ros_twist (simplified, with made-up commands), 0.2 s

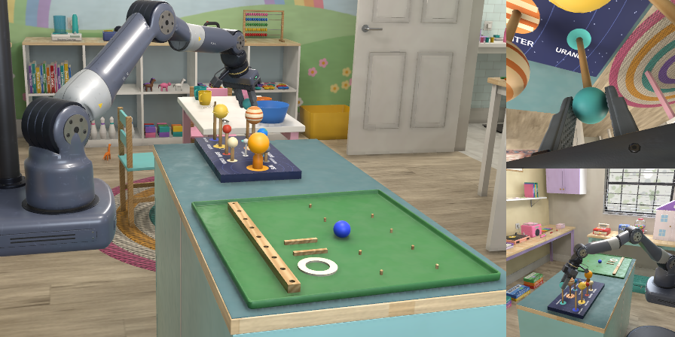R 611 495 140, 36 32 -88, -67 75 0, 34. Base. Camera 104 -1400 523, 26 92 -29, 97 -26 3

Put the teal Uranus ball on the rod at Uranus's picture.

twist: {linear: {x: 0.000, y: 0.000, z: 0.000}, angular: {x: 0.00, y: 0.00, z: 0.00}}
gripper: {position: 0.000}
cmd_vel: {linear: {x: 0.000, y: 0.000}, angular: {z: 0.00}}
